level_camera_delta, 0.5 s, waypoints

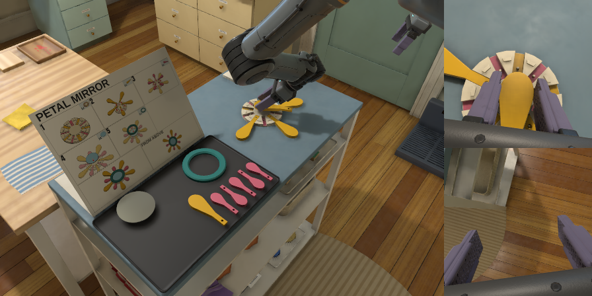R 641 677 1213, -36 93 8, 30 3 95, 94. L 136 766 982, -64 75 16, 25 0 97, 41. Base. Camera 813, 0 71 71, 100 0 0

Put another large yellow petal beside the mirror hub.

R500500500 L419502518504500498492 B500500500
